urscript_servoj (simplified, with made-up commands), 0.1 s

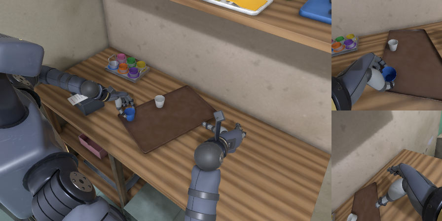R joints 33 60 -16 121 -126 61 -78, 575 -254 267, 45 76 -47, 81 -57 -14, 96, tips 15 -12 123, 21 106 124, 4 106 125, -13 107 122, -28 104 102. L joints 35 62 -57 135 22 -68 104, 460 173 55, 18 -45 -87, -93 -38 1, 31, tips 15 -14 124, 15 -77 126, 6 -44 73, -10 -40 65, -21 -39 59. Torso joints 683. Base. Camera 92 -531 863, 45 53 -71, 78 -62 3
right: servoj([0.5701, 1.0496, -0.2752, 2.1165, -2.2070, 1.0626, -1.3602])
right: rq_move(0)
right: set_thumb([0.015, -0.012, 0.123])
right: set_index([0.021, 0.106, 0.124])
right: set_middle([0.004, 0.106, 0.125])
right: set_ring([-0.013, 0.107, 0.122])
right: set_little([-0.028, 0.104, 0.102])
left: servoj([0.6061, 1.0753, -0.9958, 2.3576, 0.3891, -1.1951, 1.8093])
left: rq_move(172)
left: set_thumb([0.015, -0.014, 0.124])
left: set_index([0.015, -0.077, 0.126])
left: set_middle([0.006, -0.044, 0.073])
left: set_ring([-0.010, -0.040, 0.065])
left: set_little([-0.021, -0.039, 0.059])
set_torso([0.683])
set_base([0.000, 0.000, 0.0000])

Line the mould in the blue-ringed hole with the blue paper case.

right: servoj([0.5693, 1.0502, -0.2746, 2.1166, -2.2067, 1.0620, -1.3602])
left: servoj([0.6260, 1.0779, -0.9804, 2.3740, 0.4187, -1.2249, 1.8086])
left: rq_move(177)
left: set_thumb([0.015, -0.015, 0.124])
left: set_index([0.015, -0.075, 0.126])
left: set_little([-0.022, -0.039, 0.059])
set_base([0.000, 0.000, -0.0002])
